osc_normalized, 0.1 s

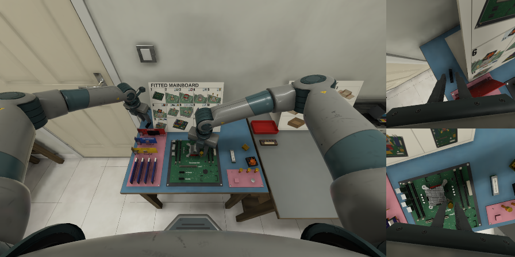R 480 -44 72, 0 0 -100, -39 -92 0, 25. L 717 294 56, 20 -7 -98, -35 -94 0, 29. Base. Head 0 52. Camera 132 1 722, 61 0 -79, 0 -100 0

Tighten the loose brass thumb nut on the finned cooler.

[0.000, 0.000, 0.000, 0.001, 0.000, 0.338, 0.61, 0.000, 0.000, 0.000, 0.000, 0.000, 0.000, 0.54, 0.000, 0.000, 0.000, 0.000, 0.000]
